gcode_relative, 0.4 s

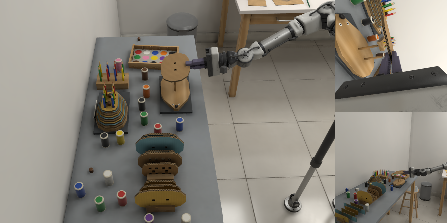R 760 -293 152, 99 -3 -16, 16 -2 99, 6. Base. Camera 889 808 1032, -3 -69 -72, -100 4 0

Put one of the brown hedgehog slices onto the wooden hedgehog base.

G91 G1 X-1.7 Y-4.5 Z-13.7 A-0.3 B-0.3 C0.7 S6.9
